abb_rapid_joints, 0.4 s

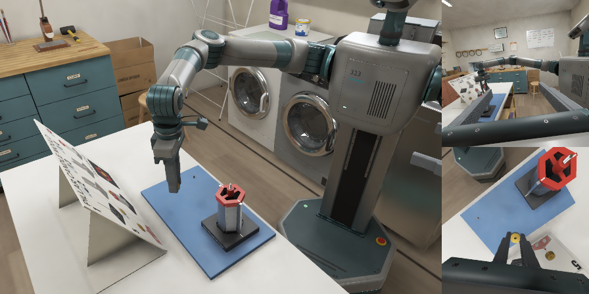R joints 106 32 -109 63 -73 86 -92, 756 -308 970, 1 1 -100, 87 50 1, 24. L joints 48 40 -3 103 -47 87 -32, 516 215 1188, -14 -99 -7, -99 14 5, 128. Torso joints 629. Base. Camera 1208 202 1567, -65 -50 -58, -61 80 -1
T_ROB_R: MoveAbsJ [106.2,32.2,-109.4,63.1,-73.1,86.2,-91.9], vmax, fine, tool0;
T_ROB_R: g_MoveTo 24.3;
T_ROB_L: MoveAbsJ [48.0,39.5,-3.2,102.8,-47.1,87.4,-32.1], vmax, fine, tool0;
T_ROB_L: g_MoveTo 128.0;
Set_torso [629.2];
Set_base [0.0,0.0,0.0];

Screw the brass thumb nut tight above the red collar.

T_ROB_R: MoveAbsJ [109.8,27.3,-105.7,66.1,-71.5,90.8,-104.1], vmax, fine, tool0;
T_ROB_R: g_MoveTo 0.0;
Set_base [-0.1,0.0,0.0];
